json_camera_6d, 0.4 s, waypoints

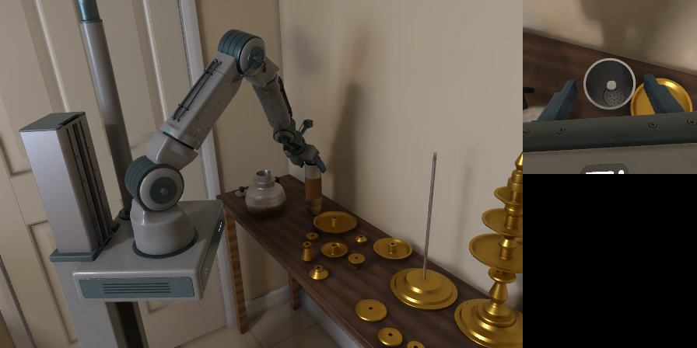R 179 -27 1488, 48 50 72, 74 21 -64, 84. Base. Camera 776, -8 -91 -40
{"arm": {"position": [0.179, -0.027, 1.488], "rotation": [0.473, -0.838, 0.271, 0.742, 0.213, -0.636], "gripper": 0.084}, "base": [0.000, 0.000, 0.000]}

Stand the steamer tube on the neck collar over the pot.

{"arm": {"position": [0.187, -0.005, 1.506], "rotation": [0.477, -0.837, 0.268, 0.737, 0.215, -0.641], "gripper": 0.084}, "base": [0.000, 0.000, 0.000]}
